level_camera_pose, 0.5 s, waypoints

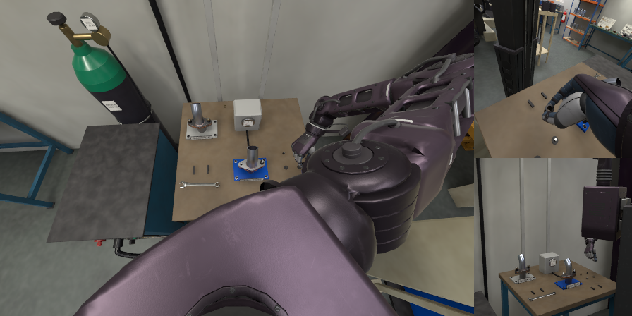R 242 590 241, 22 90 -37, -87 1 -49, 4, tips 13 28 104, 13 50 106, 6 38 52, -8 36 47, -18 35 43. Base. Head -32 66. Camera 734, 0 91 41, 100 0 0
R560647310522590463413501451004t500500500i500500500m500500500r500500500l500500500 B500500500 E500500

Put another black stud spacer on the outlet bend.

R538632304528590466422500437000t501513496i502488495r500499501 E501500
